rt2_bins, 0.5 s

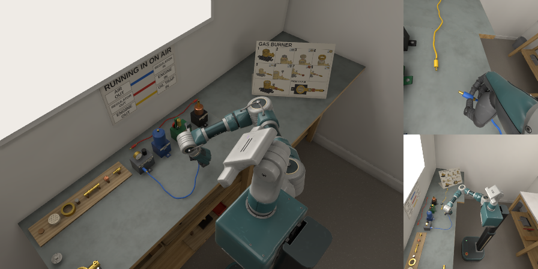R 498 -196 50, 33 12 -94, -58 -76 -30, 2, tips 18 34 106, 19 56 108, 7 45 62, -10 43 56, -22 42 51. Base. Camera -106 364 1227, 46 -45 -77, -72 -69 -3

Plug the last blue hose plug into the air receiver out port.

0 151 154 126 137 113 196 254 128 128 128 128 128 128 128 128 128 128 128 128 128 128 128 128 128 128
